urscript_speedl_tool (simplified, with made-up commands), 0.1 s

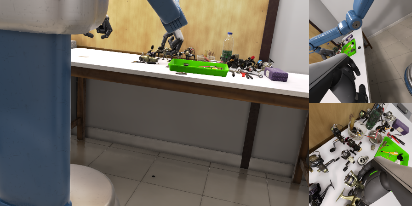R 89 206 1961, -50 86 10, 84 51 -16, 23, tips 20 44 176, 33 88 178, 8 88 178, -14 61 79, -31 59 72. L -294 144 1651, 0 100 0, -100 0 -4, 20, tips 24 -37 155, 24 -95 157, 9 -62 106, -14 -57 94, -30 -55 85. Camera 1040, 2 28 96, 100 -8 0

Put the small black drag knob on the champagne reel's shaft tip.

right: speedl(in_tool([-0.003, 0.012, 0.027, 0.00, 0.00, 0.00]), a=5)
right: rq_move(240)
right: set_thumb([0.000, 0.000, 0.000])
right: set_index([0.000, 0.000, 0.000])
right: set_middle([0.000, 0.000, 0.000])
right: set_ring([0.000, 0.000, 0.000])
right: set_little([0.000, 0.000, 0.000])
left: speedl(in_tool([0.000, 0.000, 0.000, 0.00, 0.00, 0.00]), a=5)
left: rq_move(218)
left: set_thumb([0.000, 0.000, 0.000])
left: set_index([0.000, 0.000, 0.000])
left: set_middle([0.000, 0.000, 0.000])
left: set_ring([0.000, 0.000, 0.000])
left: set_little([0.000, 0.000, 0.000])
